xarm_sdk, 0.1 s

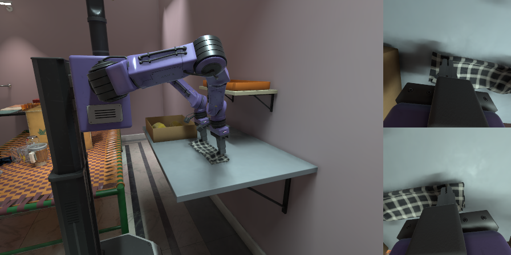R 522 -125 838, 17 -1 -99, -1 -100 0, 2. L 525 77 837, 16 -1 -99, -1 -100 0, 2. Base. Camera 65 -902 1191, 35 90 -26, 93 -37 -1
right.set_servo_cartesian([522.1, -124.8, 838.0, 179.8, -9.8, -0.7])
right.set_gripper_position(22)
left.set_servo_cartesian([525.0, 77.2, 837.2, 179.8, -9.4, -0.6])
left.set_gripper_position(22)
base.move(0.0, 0.0, 0.0)

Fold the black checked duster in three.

right.set_servo_cartesian([528.8, -125.0, 827.9, 180.1, -6.4, -0.7])
right.set_gripper_position(6)
left.set_servo_cartesian([531.7, 77.1, 827.2, 179.6, -5.8, -0.6])
left.set_gripper_position(0)
base.move(0.2, 0.0, 0.0)
